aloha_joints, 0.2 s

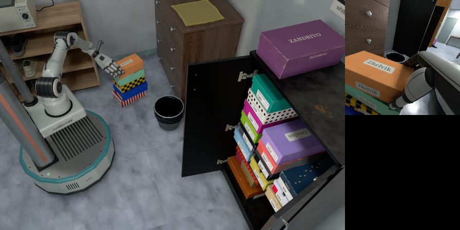R joints -48 71 67 -81 95 140, 631 298 381, 42 -23 -88, 3 -96 27, 125, tips 21 -3 178, 31 149 177, 5 137 178, -18 137 173, -39 138 150. Torso joints 176. Base. Camera -84 -1327 1870, 40 50 -77, 78 -62 0
[-0.832, 1.238, 1.165, -1.413, 1.665, 2.447, 0.92, 0.021, -0.003, 0.178, 0.031, 0.149, 0.177, 0.005, 0.137, 0.178, -0.018, 0.137, 0.173, -0.039, 0.138, 0.150, 0.176, 0.000, 0.000, 0.000]

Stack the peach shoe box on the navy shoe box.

[-0.828, 1.224, 1.179, -1.401, 1.651, 2.449, 0.81, 0.021, 0.030, 0.181, 0.029, 0.123, 0.183, 0.006, 0.119, 0.177, -0.018, 0.136, 0.173, -0.039, 0.138, 0.151, 0.176, 0.000, 0.000, 0.000]
